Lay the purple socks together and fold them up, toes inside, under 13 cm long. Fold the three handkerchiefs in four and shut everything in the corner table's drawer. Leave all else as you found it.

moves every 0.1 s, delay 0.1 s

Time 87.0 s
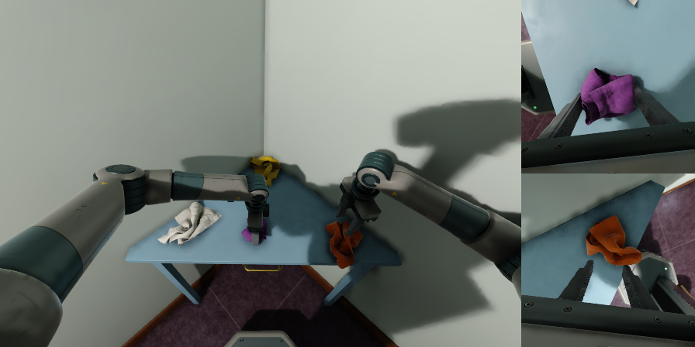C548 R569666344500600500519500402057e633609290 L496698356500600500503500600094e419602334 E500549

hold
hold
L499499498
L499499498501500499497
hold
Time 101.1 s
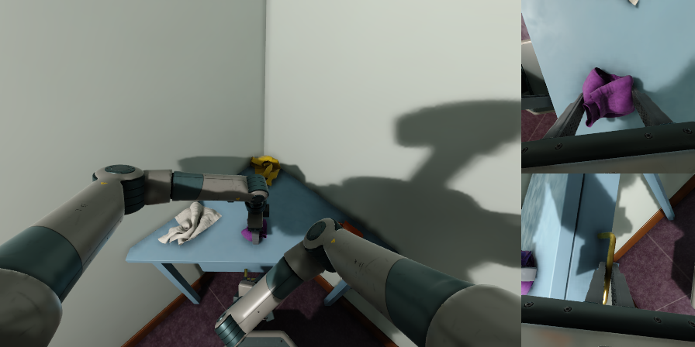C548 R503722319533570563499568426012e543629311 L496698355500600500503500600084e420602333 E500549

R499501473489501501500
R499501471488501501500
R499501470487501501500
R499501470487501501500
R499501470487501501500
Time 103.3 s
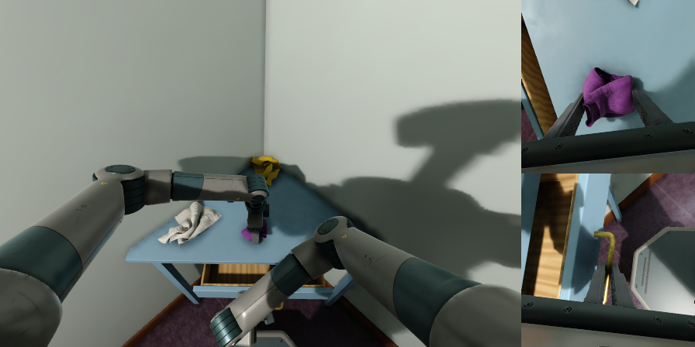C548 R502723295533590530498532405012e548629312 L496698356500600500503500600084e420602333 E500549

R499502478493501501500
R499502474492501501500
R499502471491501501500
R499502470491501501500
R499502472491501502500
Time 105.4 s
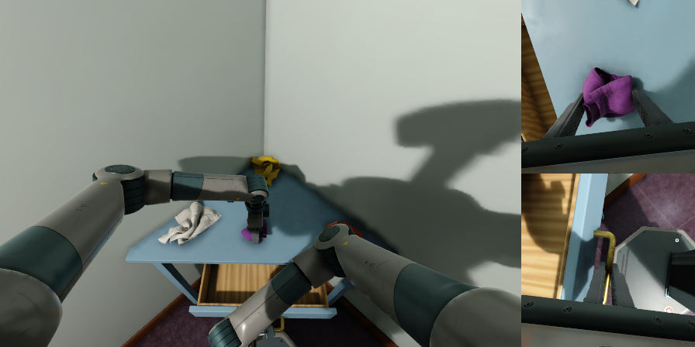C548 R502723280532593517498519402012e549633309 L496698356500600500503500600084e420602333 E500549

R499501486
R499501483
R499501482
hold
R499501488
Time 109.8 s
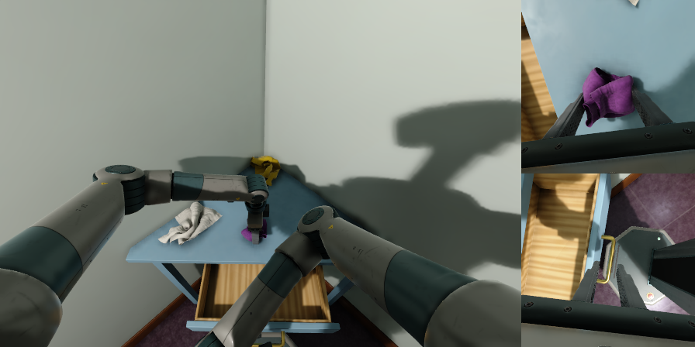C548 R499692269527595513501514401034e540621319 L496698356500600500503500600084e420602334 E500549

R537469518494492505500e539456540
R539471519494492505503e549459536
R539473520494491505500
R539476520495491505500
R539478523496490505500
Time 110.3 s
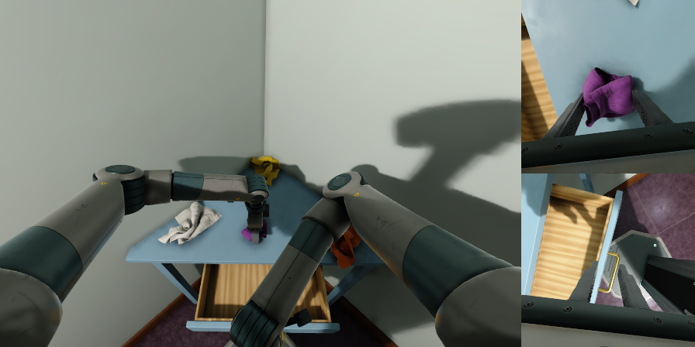C548 R515680277518598508513506401040e557605332 L496698356500600500503500600084e420602333 E500549

R540481526496489505504
R542482531496487505500
R546483536496485505500
R549483541497484505500e596445497
R551483544497483505504e606449482
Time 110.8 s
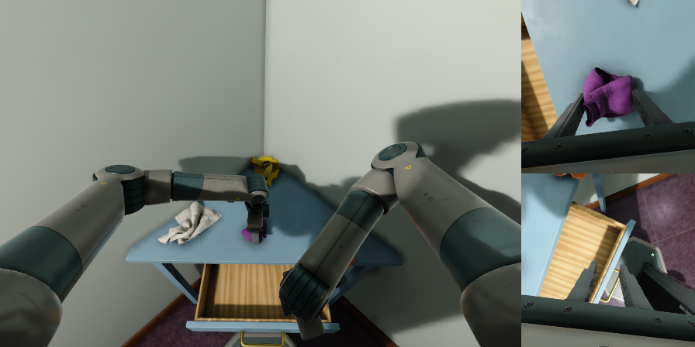C548 R530674289510599506529503404044e586586337 L496698356500600500503500600084e420602333 E500549

R552484546497482505500e610457466
R551485546496482504500e602454461
R549487545496482504500e588458456
R545488543497483504500e574463455
R499501499500499501500 L503500500
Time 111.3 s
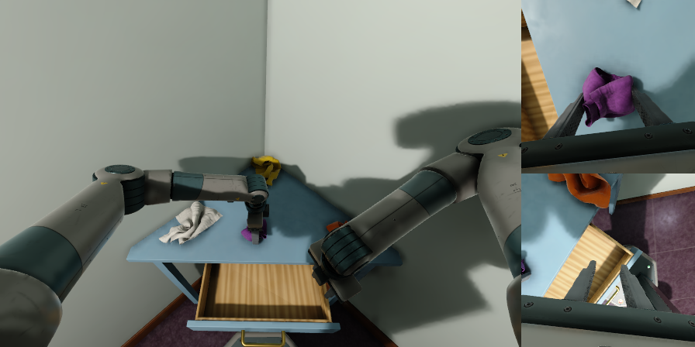C548 R543670300505600504543501410048e613576330 L497698356500600500503500600084e420602334 E500549

R500501500499499501503
hold
L500499499
R500499499
hold
Re502504497
Re510514490
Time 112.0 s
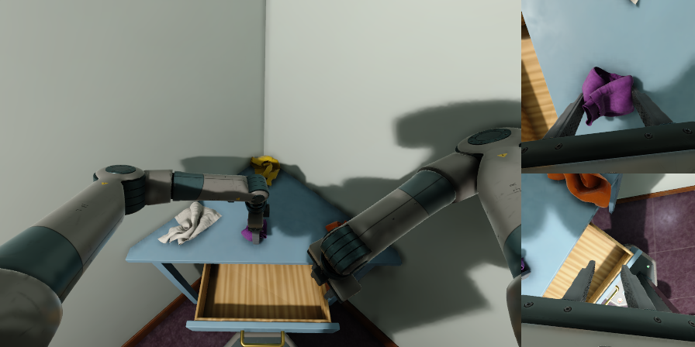C548 R543670300505600503544501410051e613575329 L497698356500600500503500600083e420602334 E500549

Re515526482
Re519534476
R500499500
hold
hold
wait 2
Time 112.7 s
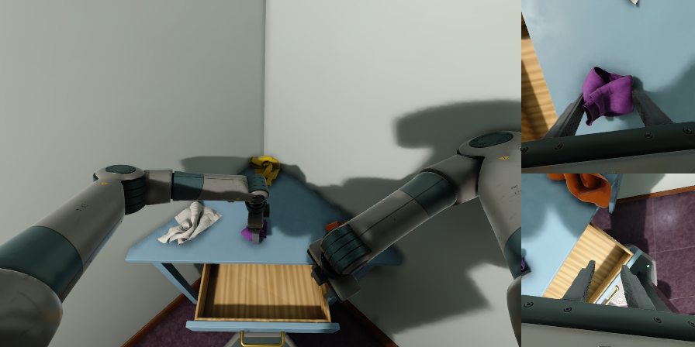C548 R542670300504600503544501410051e613577328 L496698356500600500503500600083e420602334 E500549

L500499499500500500497
hold
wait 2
L500499499500500500493
hold
hold
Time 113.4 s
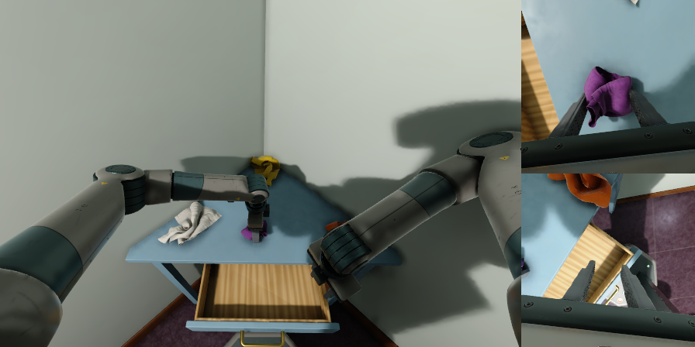C548 R542670300504600503544501410051e613577328 L496698356500600500503500600074e420602334 E500549

L500500500
L500500500500500500497
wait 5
L500498499
L500496499
L499492498
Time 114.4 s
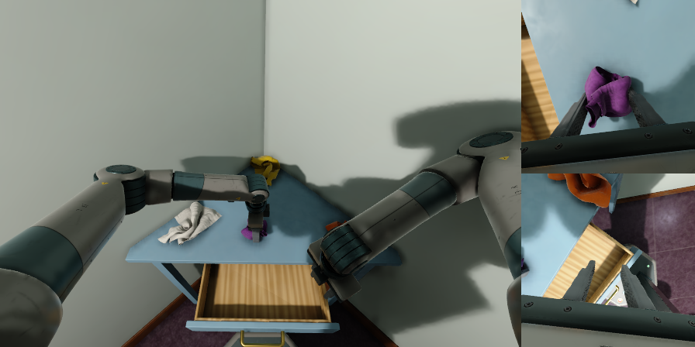C548 R542670300504600503544501410051e613577328 L497698356500600500503500600071e420602334 E500549

L499488498
L498484498
L499482497
L499483497
L499486497
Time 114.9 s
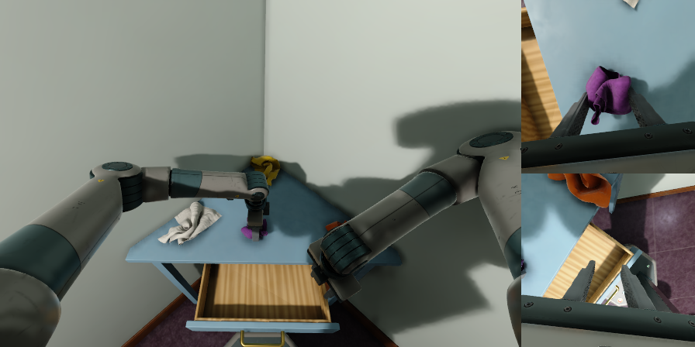C548 R542670300504600503544501410051e613577328 L496693355500600500503500600071e418599335 E500549

L499489498
hold
L500496499
hold
hold
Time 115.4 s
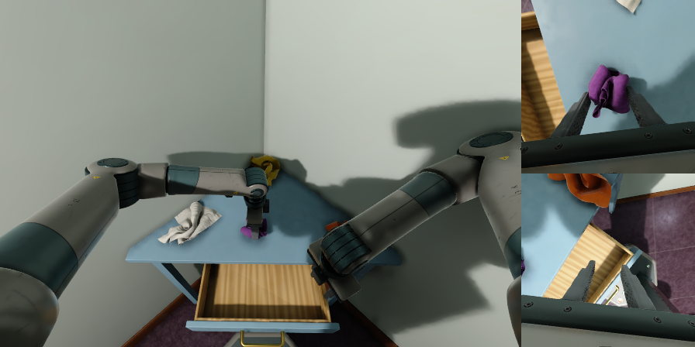C548 R542670300504600503544501410051e613577328 L496690355500600500503500600071e417598335 E500549

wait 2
R497502499 L500501500
R494504498500502501500 L500504500500500500503
R488508497500503501500 L500509500
R483511495499505502500 L499513500
R478514494499506502500 L499515500
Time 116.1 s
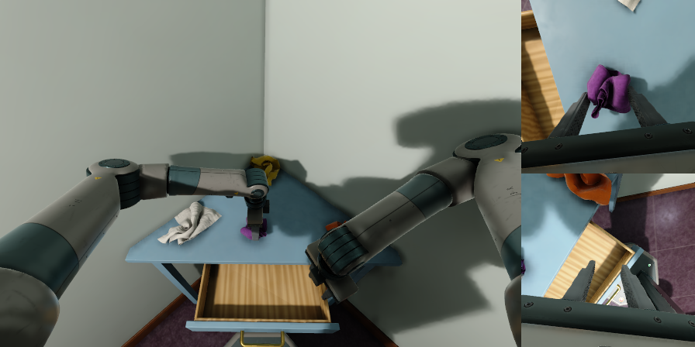C548 R540672299504600503541501409051e611580328 L496692355500600500503500600074e418599335 E500549

R476516494499506502500 L499516500501500500504
R476517494499506502500 L500514500
R478516494499506502500 L499511500500500500506
R481513495499505502500 L499506500
R486509496499504502500 L499502500500500500511
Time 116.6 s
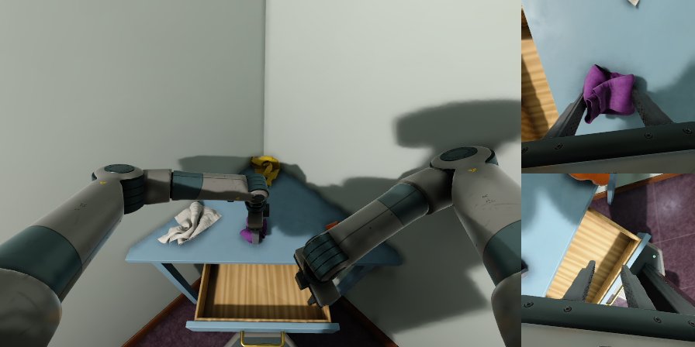C548 R531679297501600501534500406051e605588329 L496698355500600500503500600084e419602333 E500549

R491506497
L500499499501500500510
hold
L500499499500500500507
R500499499
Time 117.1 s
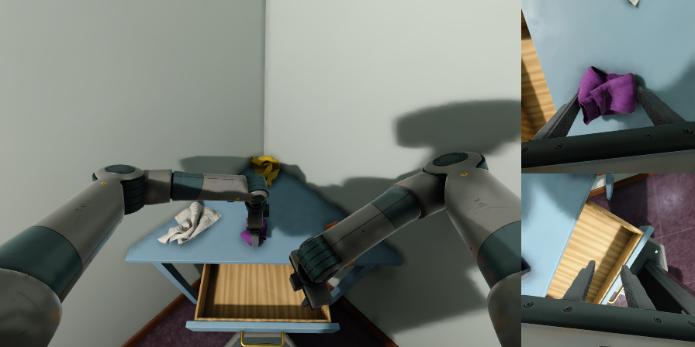C548 R529680297500600500532500405051e603590329 L496698355500600500503500600112e419602333 E500549

L499498499500500500503
L499493499
L499487499500500500503
L500477499
L500469499
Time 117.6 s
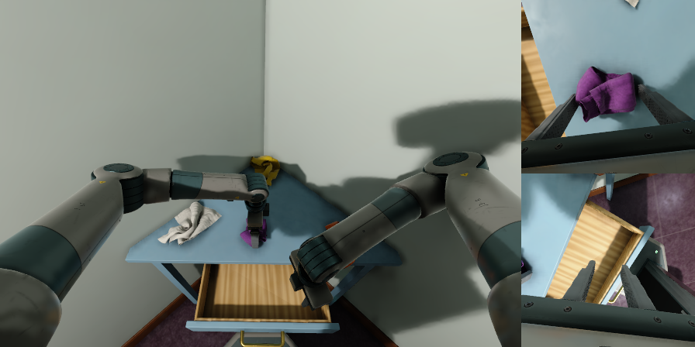C548 R529680297500600500532500405051e604590329 L496695355499600500503500600118e419600334 E500549

L500464499
L500463499
L500467499
L500474499500500500503
L499483499
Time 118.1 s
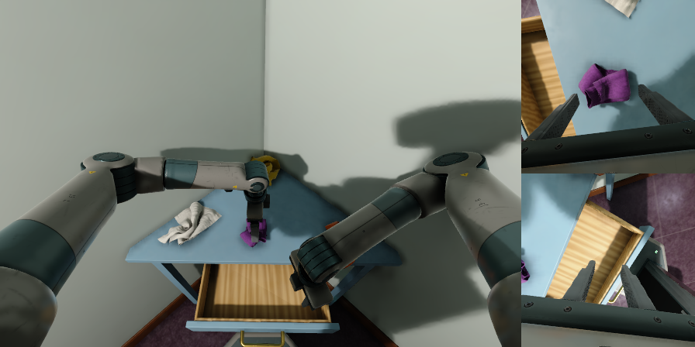C548 R529680297500600500532500405051e604590329 L496681356500600500503500600121e416594337 E500549

L499491499
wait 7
R499499499
hold
hold
R499499499e502502498
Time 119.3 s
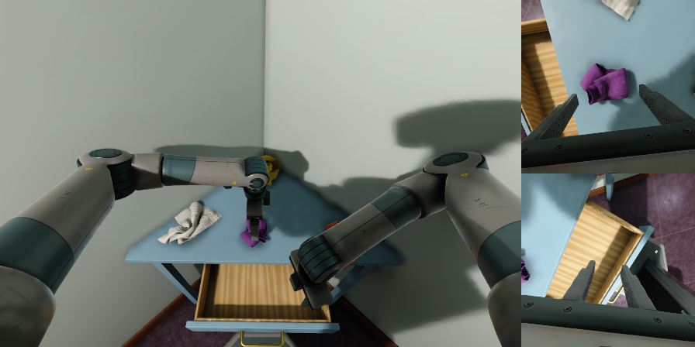C548 R529680297500600500532500405051e604590329 L496680355500600500503500600121e416593337 E500549

Re508514489
Re514525480
Re518533474
Re517536470
Re516536469
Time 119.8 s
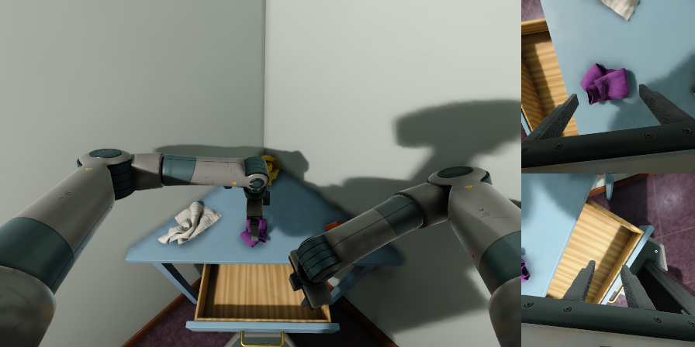C548 R529680297500600500532500405051e608599322 L496680355500600500503500600121e416593337 E500549

Re513536468
R500500499e511535468
Re509535467
Re507534467
Re505527473
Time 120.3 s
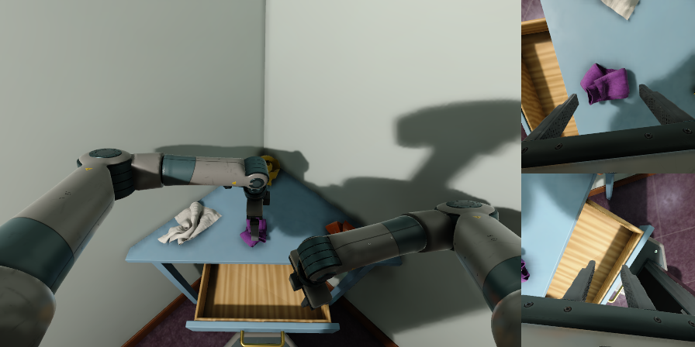C548 R529680297500600499532499405051e612613309 L496680355500600500503500600121e416593337 E500549

hold
hold
hold
hold
hold
L500499499e500506497
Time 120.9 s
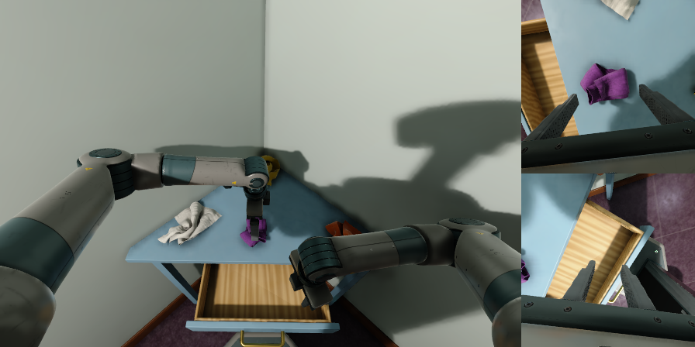C548 R529680297500600500532500405051e613617305 L496680356500600500503500600121e416593337 E500549

Le499518491
Le499530485
Le499537481
Le501539479
Le503539478
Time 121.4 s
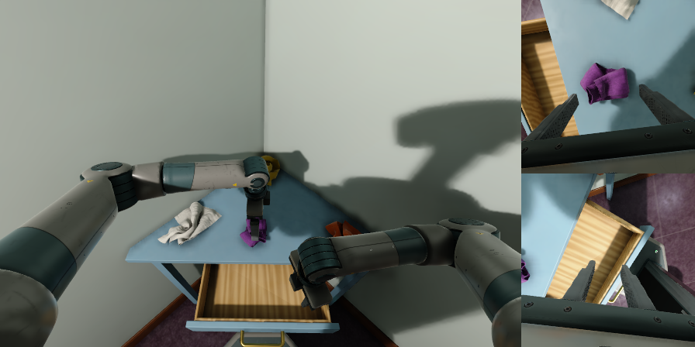C548 R529680297500600500532500405051e612617305 L496680356500600500503500600121e415603332 E500549

Le506539477
Le507535478
hold
hold
hold
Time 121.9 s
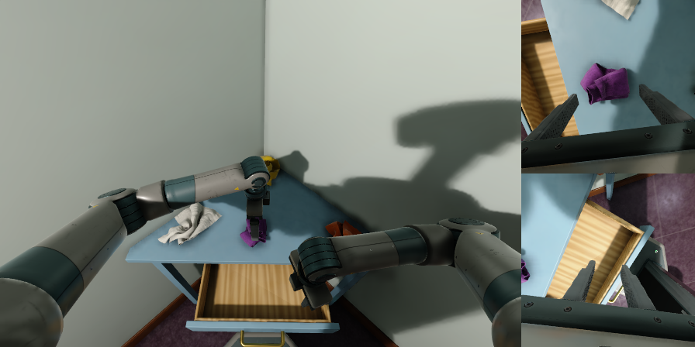C548 R529680297500600500532500405051e612617305 L496680356500600500503500600121e417614325 E500549

hold
L500499499500501500500
L500499499500506500500
L500499499500514500496
L500499499500527500500
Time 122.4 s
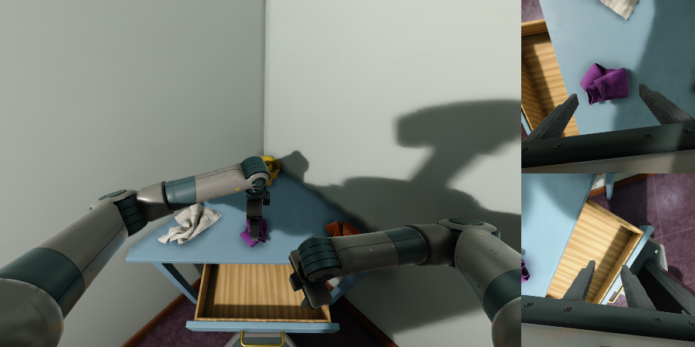C548 R529680297500600500532500405051e612617305 L496680356500600500508500600121e417614325 E500549

L499499499500539500493e497488508
L499499499500552499500
L499499499500560499497
L499499499500565500500
L499499500500567500500
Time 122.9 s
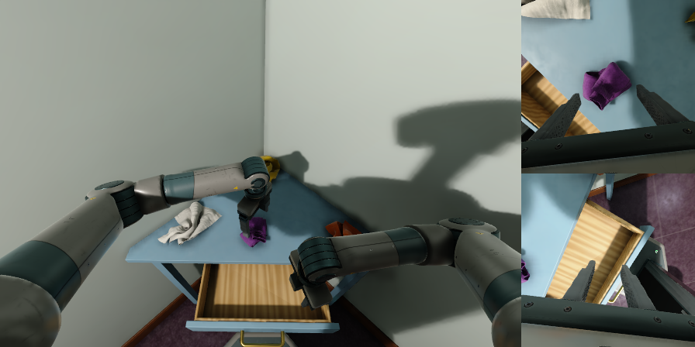C548 R529680297500600500532500405051e612617305 L496680356500600500568500574111e415608329 E500549

L499499499500564500500
L500499499499558500497
L500499499499546500500
L500499499500533500500e501492504
L500501499500520500500
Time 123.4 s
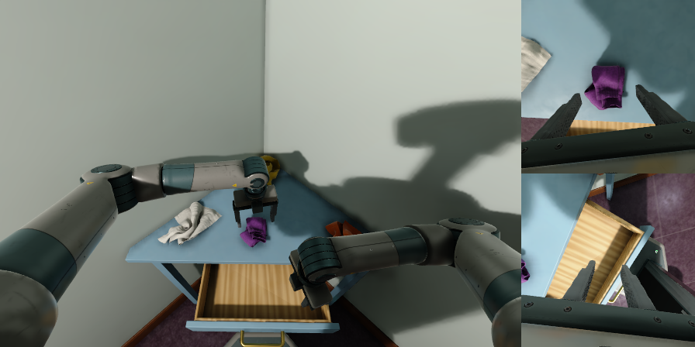C548 R529680297500600500532500405051e612617305 L496680356500600500600500509108e415600333 E500549

L499505499
L499510499
L500516500
L501520500
L501524500
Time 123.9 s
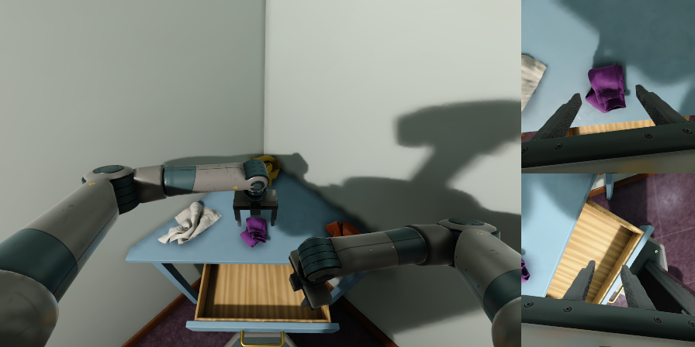C548 R529681297500600500532500405051e612617305 L496685356500600500600500501108e416602333 E500549

L501526500
L500526500
L501525500
L500523500
L501518500
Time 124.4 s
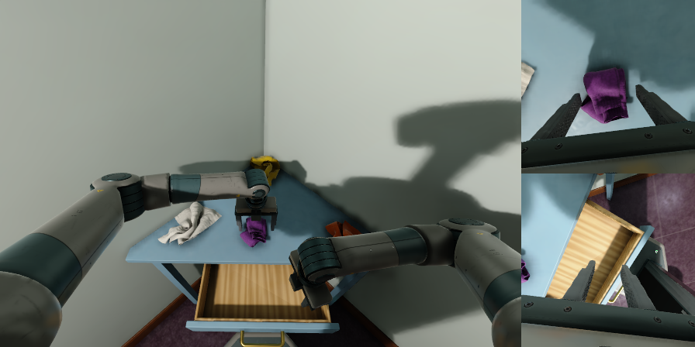C548 R529680297500600500532500405051e612617305 L497695356500600500600500501108e419607331 E500549

L500512500
L500507499
hold
hold
L499499499500500500496
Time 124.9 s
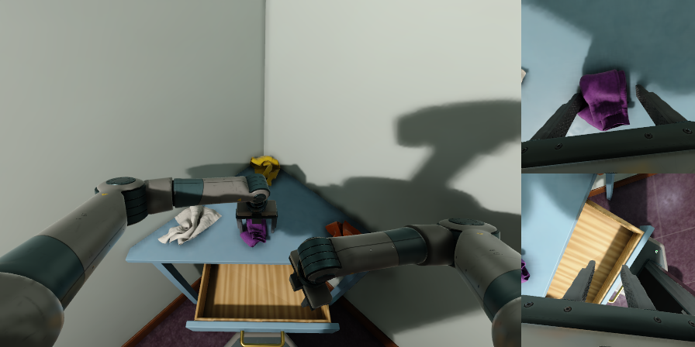C548 R529681297500600500532500405051e612617305 L497699356500600500600500501108e419608330 E500549

hold
L499499499500500500489
hold
L500500499500500500485
hold
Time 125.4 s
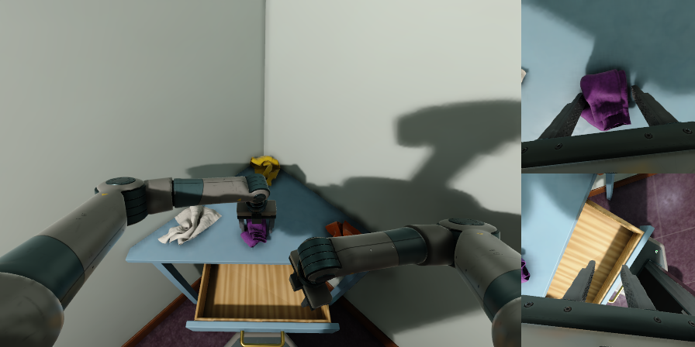C548 R529681297500600500532500405051e612617305 L497699356500600500600500501078e419608330 E500549

L500499499500500500490
L500499499500500500490
L499499499500500500495
hold
L499499499500500500494
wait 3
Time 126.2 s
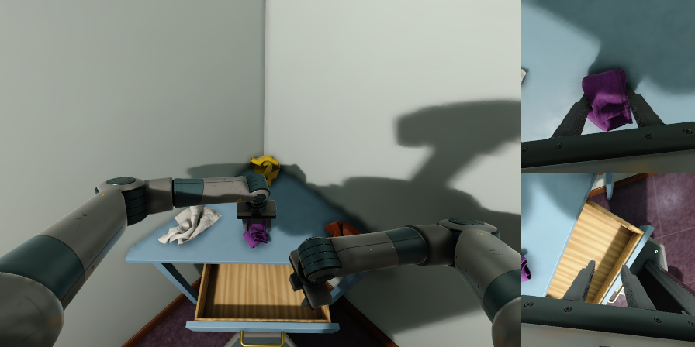C548 R529681297500600500532500405051e612617305 L497699356500600500600500501062e420608330 E500549

hold
hold
L500499500501500499490
hold
hold
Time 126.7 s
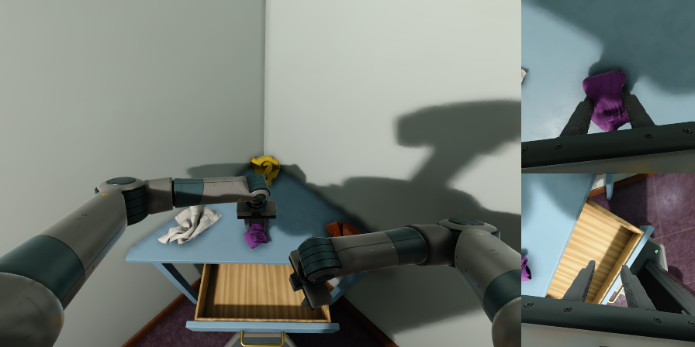C548 R529681297500600500532500405051e612617305 L497699356500600500600500501052e419608330 E500549

L499499499500500500500
hold
L499500499500500500495
hold
hold
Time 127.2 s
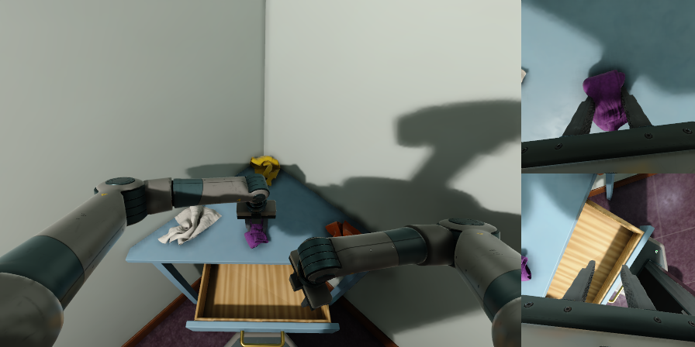C548 R529681297500600500532500405051e612617305 L497699356500600500600500501047e419608330 E500549

L500499499
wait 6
L499497499
L499493499
L499488498
L499484498
L498481498
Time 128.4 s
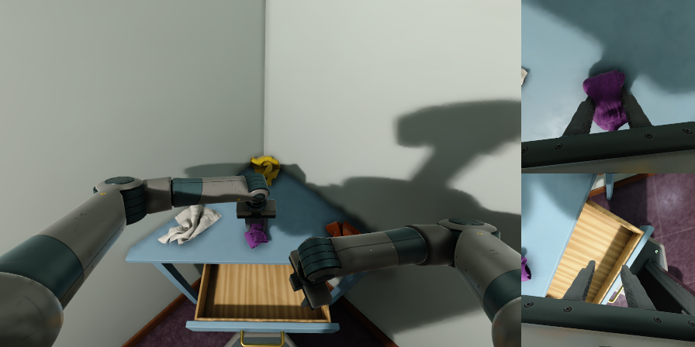C548 R529681297500600500532500405051e612617305 L497697356500600500600500501047e418607330 E500549

L499480498
L499482498
L499486498
hold
L499495499
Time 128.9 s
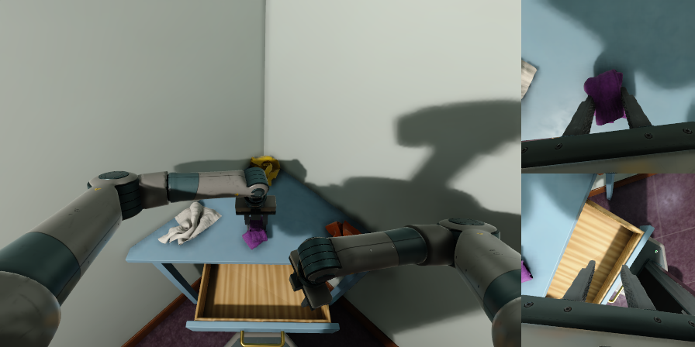C548 R529681297500600500532500405051e612617305 L496690356500600500600500501047e417604332 E500549

hold
hold
hold
hold
L500502499
L500505498
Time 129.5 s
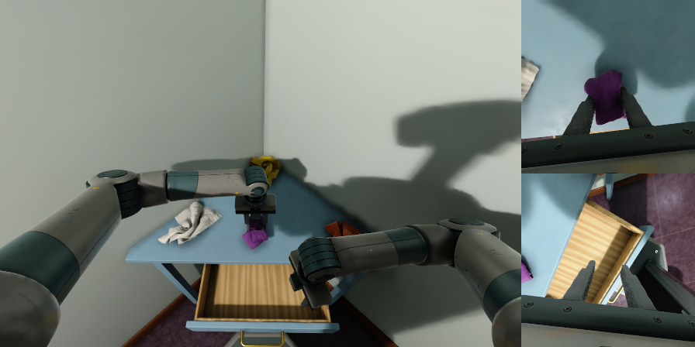C548 R529680297500600500532500405051e612617305 L496690356500600500600500501047e417604332 E500549

L500511497
L499514496
L499517496
L499517496
L500515496
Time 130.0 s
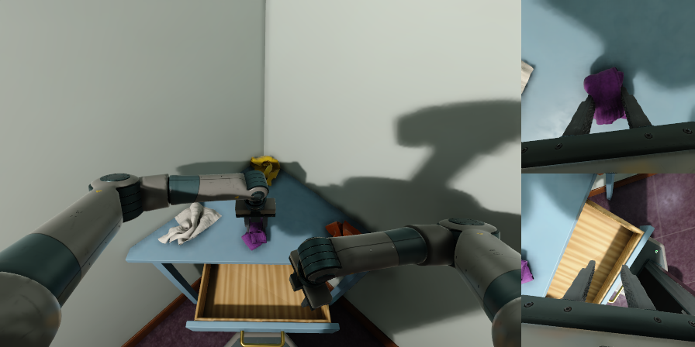C548 R529680297500600500532500405051e612617305 L496695355500600500600500501047e417607330 E500549

L500512497500500500512
hold
L499503498
hold
hold
hold
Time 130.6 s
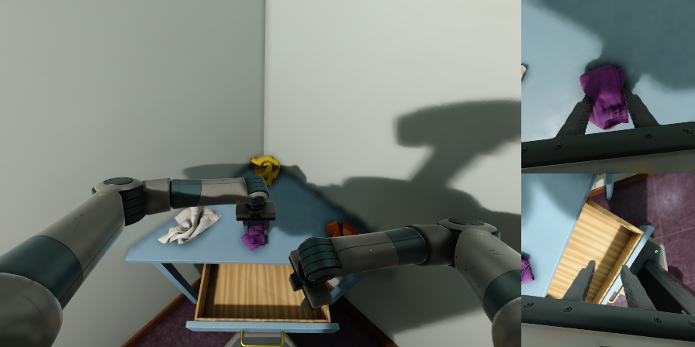C548 R529681297500600500532500405051e612617305 L496698354500600500600500501059e418608330 E500549

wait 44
L499500499500500500524
hold
hold
hold
L499500500500500500524
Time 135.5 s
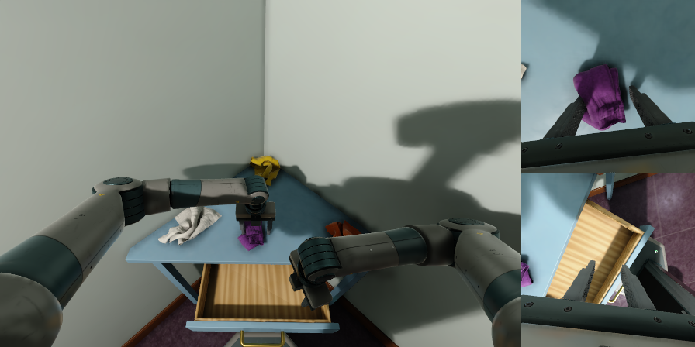C548 R529681297500600500532500405051e612617305 L496698354500600500600500501083e418608330 E500549

hold
L498500499500500500511
hold
L498500499
hold
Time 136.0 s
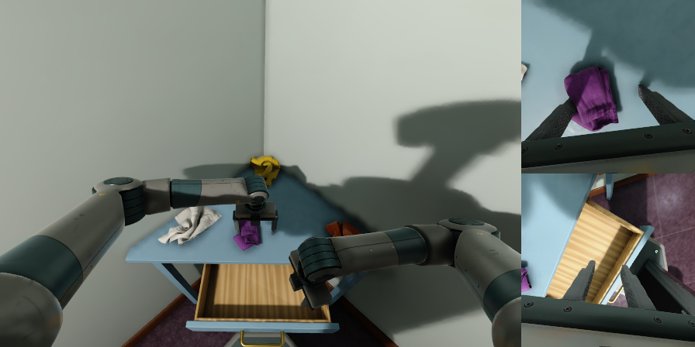C548 R529681297500600500532500405051e612617305 L496698354499600500600501501118e418608330 E500549

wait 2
L499497499
L499494499501500499503
L498492499
L497491499
L494493499500500500500
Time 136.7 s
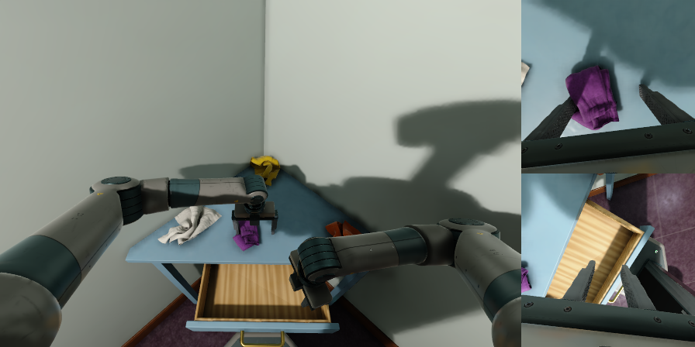C548 R529680297500600500532500405051e612617305 L495697354500600500600500501121e417607330 E500549

L490496499
L487499499e490502497
L486501499
L489504499
L494506499
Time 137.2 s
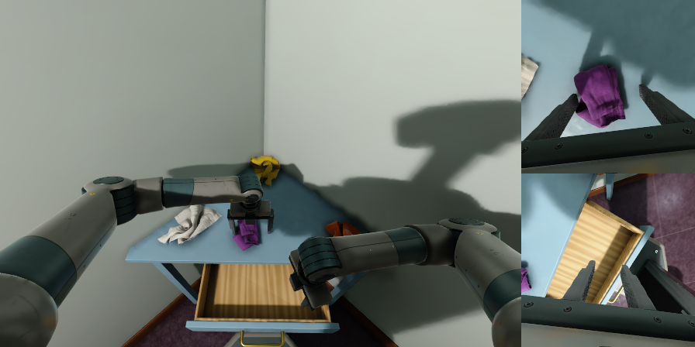C548 R529680297500600500532500405051e613617305 L491696354500600500600500501121e413607329 E500549

L497508499
L499508499
L499506499
hold
hold
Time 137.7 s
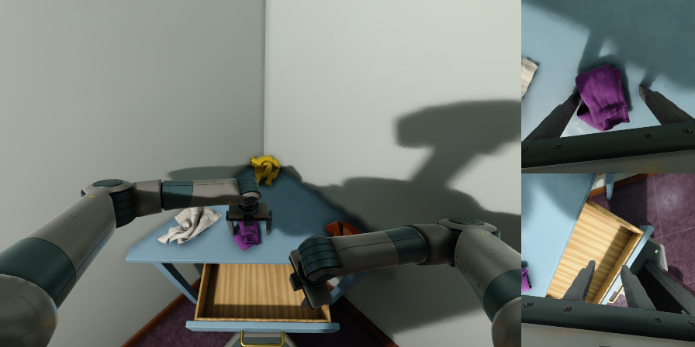C548 R529680297500600500532500405051e612617305 L490699354500600500600500501121e413608328 E500549

L499500499500500500497
hold
L499500499500500500487
L499500499
L498500499
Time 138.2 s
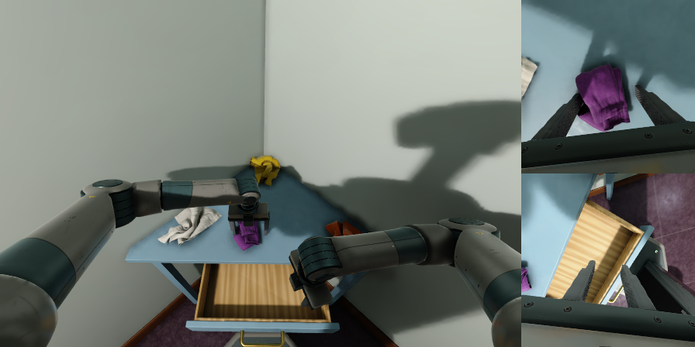C548 R529680297500600500532500405051e612617305 L490699354500600500600500501106e413608328 E500549

hold
L498500499500500500484
hold
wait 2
L499500499500500500482
hold
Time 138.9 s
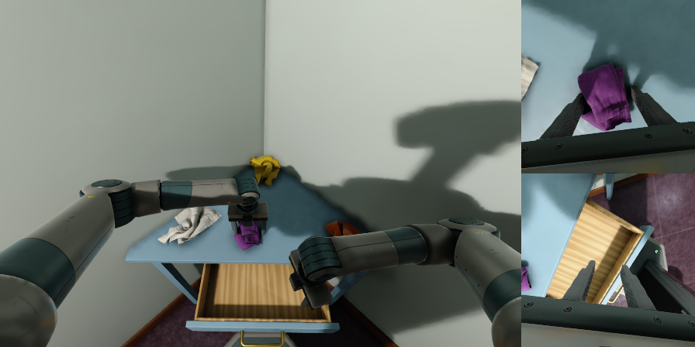C548 R529680297500600500532500405051e612617305 L490699354500600500600500501072e412608328 E500549

hold
hold
L499500499500500500490
L499500499500500500490
L499500499500500500490
